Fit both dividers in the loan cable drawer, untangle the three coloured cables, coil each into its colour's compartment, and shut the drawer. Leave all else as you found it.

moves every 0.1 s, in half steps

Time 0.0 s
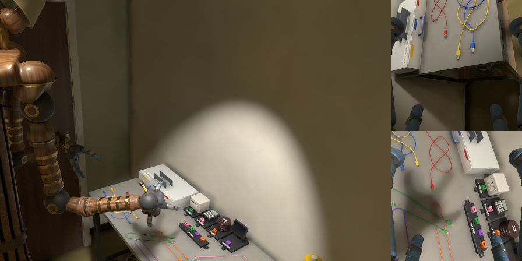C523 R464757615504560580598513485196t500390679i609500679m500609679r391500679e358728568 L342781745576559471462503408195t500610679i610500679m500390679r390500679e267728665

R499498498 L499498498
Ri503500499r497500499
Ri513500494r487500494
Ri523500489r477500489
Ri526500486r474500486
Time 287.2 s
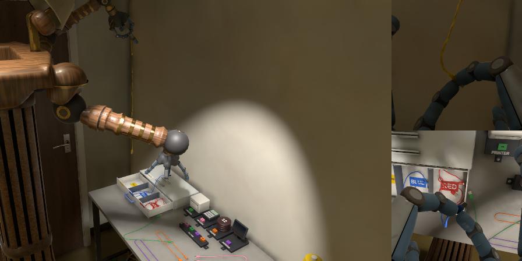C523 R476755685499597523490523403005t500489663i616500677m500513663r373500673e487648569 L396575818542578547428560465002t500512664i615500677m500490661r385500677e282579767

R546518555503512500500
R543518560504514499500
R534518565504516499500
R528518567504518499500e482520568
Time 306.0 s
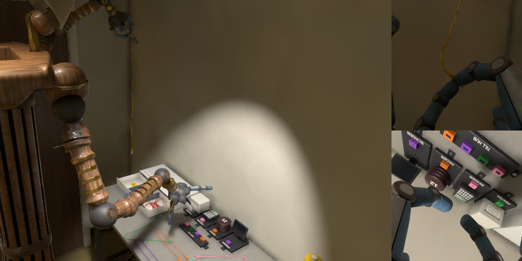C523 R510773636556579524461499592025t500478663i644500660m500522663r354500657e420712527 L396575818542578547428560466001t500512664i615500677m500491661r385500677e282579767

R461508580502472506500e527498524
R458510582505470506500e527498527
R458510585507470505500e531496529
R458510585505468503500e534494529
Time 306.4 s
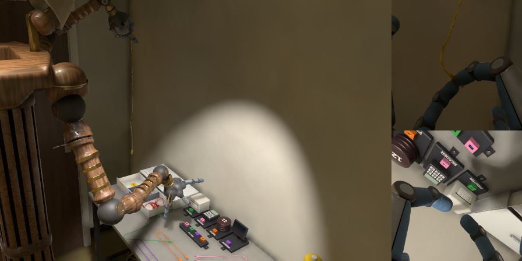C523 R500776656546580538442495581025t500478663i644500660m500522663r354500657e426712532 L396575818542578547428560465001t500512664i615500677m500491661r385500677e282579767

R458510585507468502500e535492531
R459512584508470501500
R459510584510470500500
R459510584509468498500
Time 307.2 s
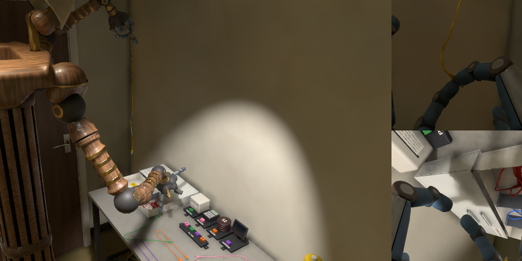C523 R483785691527575560415490551025t500478663i644500660m500522663r354500657e438709549 L396575818542578547428560465001t500512664i615500677m500491661r385500677e282579767

R487542516
R491538507
R496526501
R499516496
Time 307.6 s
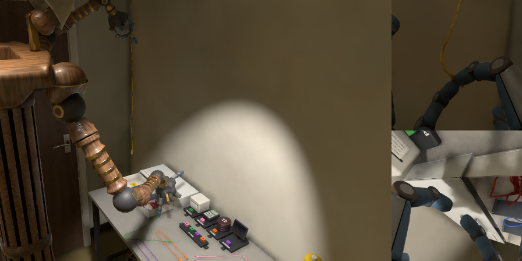C523 R481792693527575561414489551025t500478663i644500660m500522663r354500657e436711553 L396575818542578547428560466001t500512664i615500677m500491661r385500677e282579767

R499512496
R500510497
Re496504508
hold
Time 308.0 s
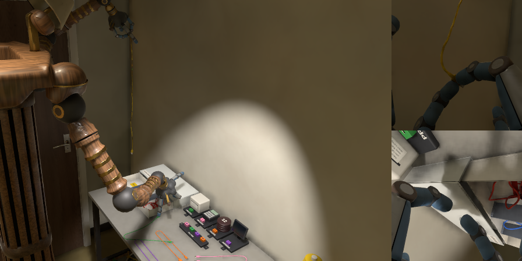C523 R481794693526575560414489551025t500478663i644500660m500522663r354500657e436711554 L396575818542578547428560465001t500512664i615500677m500491661r385500677e282579767

Ri503500497
hold
R499502496i504500496
hold
Ri505500495
R505502493503502498500i505500494
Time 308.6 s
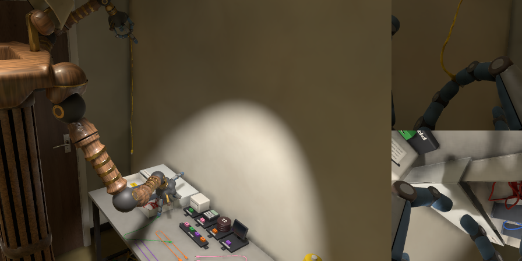C523 R481794693526575560414489551025t500478663i643500660m500522663r354500657e436711554 L396575818542578547428560466001t500512664i615500677m500491661r385500677e282579767

R511502488502506499500i506500494
R516502482502508499500i506500493
R519502479500510497500i506499493
R524502476500510497500i506499493
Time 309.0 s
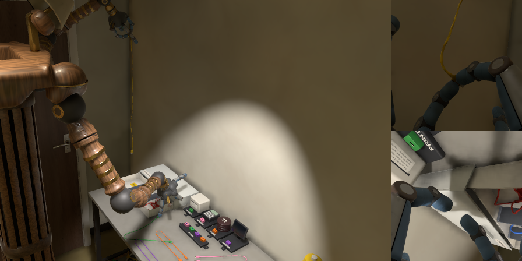C523 R485794690530576558418490556025t500478663i644501660m500522663r354500657e434712553 L396575818542578547428560465001t500512664i615500677m500491661r385500677e282579767

R526502472500512497500i506499492
R528500470499514498500i505499494
R528500468497514500500i502500497
R530500464497516500500i502500498
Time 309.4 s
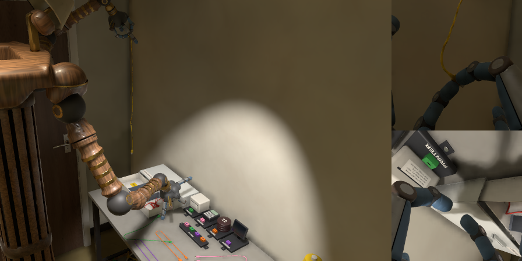C523 R492795683536576553424491565025t500478663i643500660m500522663r354500657e430714552 L396575818542578547428560466001t500512664i615500677m500491661r385500677e282579767

R530500464498518497500i502500498
R528500462496518498500
R528498458497518500500i503500497
R528498455497518500500
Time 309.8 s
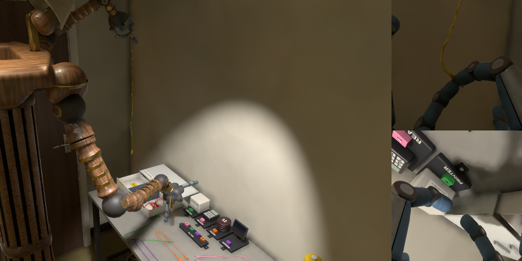C523 R499795675544577546434493575025t500478663i642500661m500522663r354500657e425716550 L396575818542578547428560465001t500512664i615500677m500491661r385500677e282579767

R527500453496518498500
R527500450496518498500i503500497
R525500452499520498500i503500497 Lm501511492
R521500453497518500500i503500497
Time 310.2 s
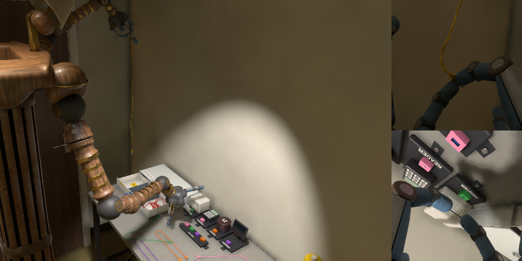C523 R505796664550578538445495583025t500478663i640500663m500522663r354500657e420718549 L396575818542578547428560466001t500512664i615500677m500491661r385500677e282579767

R518500452496518498500i503500497
R518498452498518497500i503500497
R517498453498518497500i506500494
R515498455496516498500
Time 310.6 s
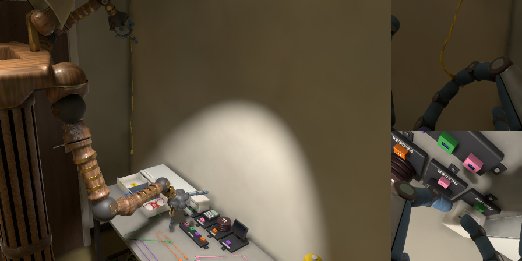C523 R510795654556578529456498590025t500478663i639500664m500522663r354500657e415720547 L396575818542578547428560465001t500512664i615500677m500491661r385500677e282579767

R512500454497516500500e480508503
R509500457499514498500e480508503
R507498461499512498500
R505498465497512500500
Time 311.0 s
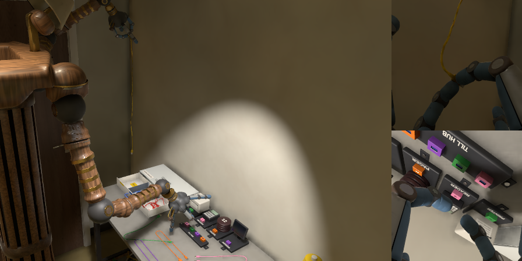C523 R512795645559578522466499594025t500478663i640500663m500522663r354500657e411721546 L396575818542578547428560465001t500512664i615500677m500491661r385500677e282579767

R505498471497510500500
R503498478499508498500
R502498480499508498500
R500500487
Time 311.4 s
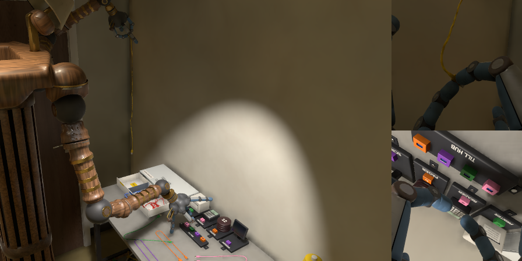C523 R513795641561578517472500596025t500478663i640500663m500522663r354500657e409721546 L396575818542578547428560465001t500512664i615500677m500491661r385500677e282579767

R499496493
R499484496
R500472497
R499462496
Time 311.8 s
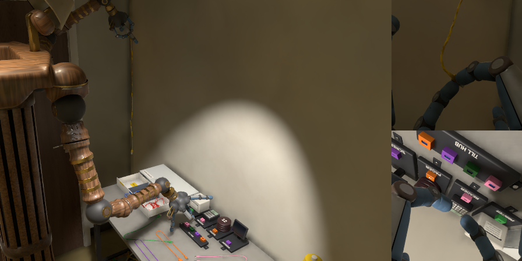C523 R513791641561578517472501596025t500478663i640500663m500522663r354500657e410721545 L396575818542578547428560465001t500512664i615500677m500491661r385500677e282579767

R498454488
R497450474e500494474
R492448461e503488459
R491448451e526472433
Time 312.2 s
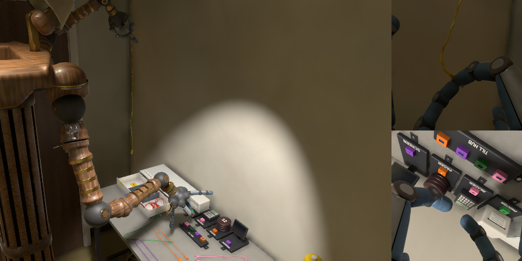C523 R512780635561577517472501596025t500478663i640500663m500522663r354500657e410719538 L396575818542578547428560465001t500512664i615500677m500491661r385500677e282579767

R492452448e549456420
R494464457e549456433
R498476471e530472461
R499488486
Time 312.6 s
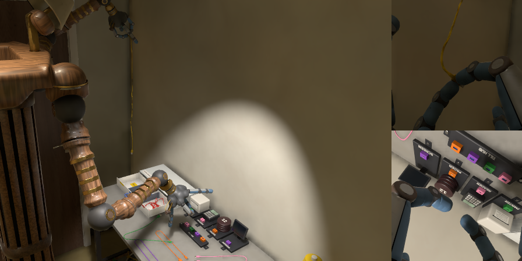C523 R511773627561577517472500596025t500478663i640500663m500522663r354500657e418711523 L396575818542578547428560466001t500512664i615500677m500491661r385500677e282579767

hold
hold
hold
hold
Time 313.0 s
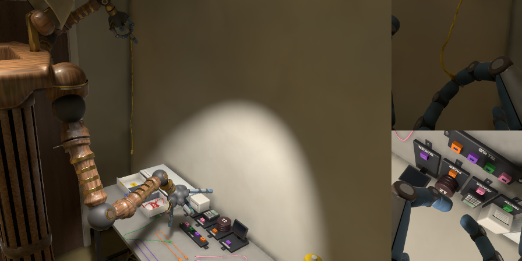C523 R511773627561578517472501596025t500478663i640500663m500522663r354500657e419711523 L396575818542578547428560465001t500512664i615500677m500491661r385500677e282579767

hold
hold
R492502512501494502500
R481504533502488503500
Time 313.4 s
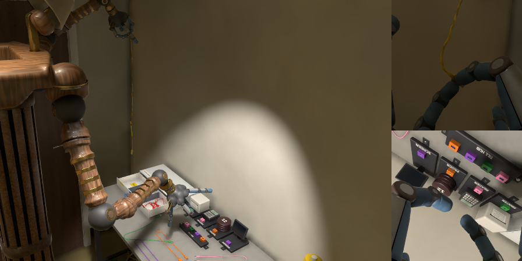C523 R510773629559578520469500595025t500478663i640500663m500522663r354500657e419710523 L396575818542578547428560466001t500512664i615500677m500491661r385500677e282579767

R471508556501482504500
R462510574502476506500
R456512583504472505500e522502531
R453514586505472503500e521504532
